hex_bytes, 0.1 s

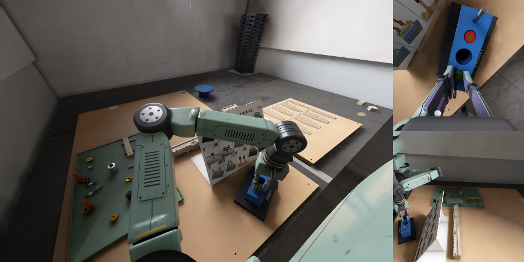R 243 481 275, 0 100 2, 93 1 -37, 20. Base. Camera 577, 0 62 79, 100 0 0

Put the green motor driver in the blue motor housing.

80180080C800800800EAE800800800
